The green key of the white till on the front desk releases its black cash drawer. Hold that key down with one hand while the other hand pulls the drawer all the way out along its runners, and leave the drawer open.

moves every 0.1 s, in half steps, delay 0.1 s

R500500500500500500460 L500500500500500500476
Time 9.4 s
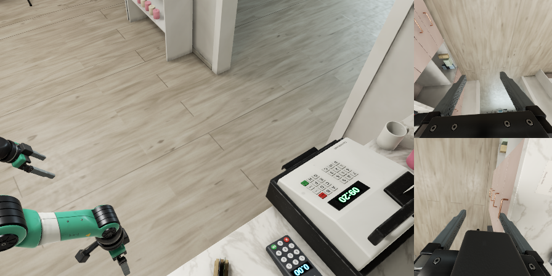C551 R448761347500600500557500418080e410657325 L374760427540588527444500583080e304681379

R507496509501498498460e504490506 L502498501504504502500
R517488527505494493460e509484515 L505494504507510503500
R532476548507490488500e495498513 L510490506514518504500
R542464567509486484460e484504513 L515484511520526504500
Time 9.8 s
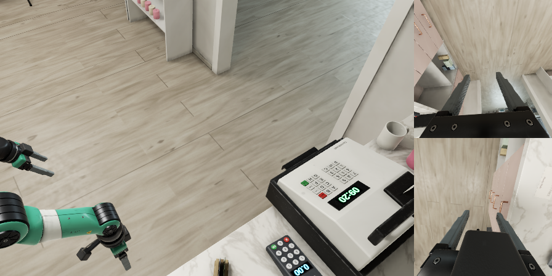C551 R450760350503600502558500419057e411655326 L375759428540587528447497585056e304681379

R543456578510484480460e481508516 L519482512524530505500
R545452586513484479460e485500520 L520480510525532508500
R539448588515484480500e487498521 L521480511527532509500
R535446588515482480500 L520480508527532509500
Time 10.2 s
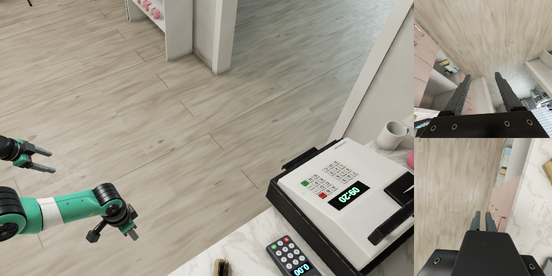C551 R458751364514599509566497425004e408656329 L378756430542584533465482592056e304681380

R532442589515482480500 L520480508526532506500
R527440591513482479500 L520478508526530506500
R523436592515484480500 L520478508525530508500
R518434592515484480500 L523476507527530509500
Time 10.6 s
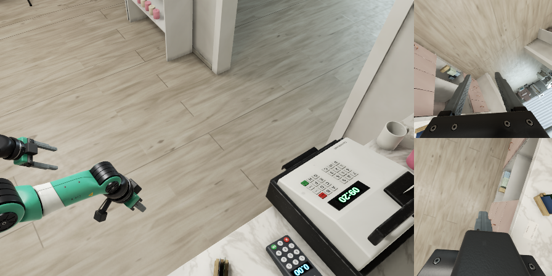C551 R463740381525595520574495433000e406655334 L382752431545580538485464592056e305681380

R513432588515484480500 L522476505527530509500
R510430591515482480500 L522476505527530507500
R505426588517484481500 L523476503527530509500
R500424589517484481500 L523476503527530509500
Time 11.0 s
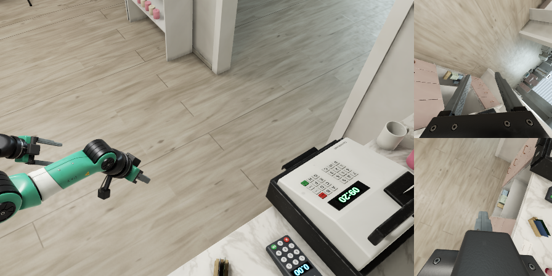C551 R466727398534589532580491440000e403654338 L386748432549576543505448586056e305681380

R495422586517484481500 L524474504527528509500
R490420587517482481500 L523474503529528508500
R486416585517482481500 L523474501529528508500
R482414581517484481500 L524474499528528510500
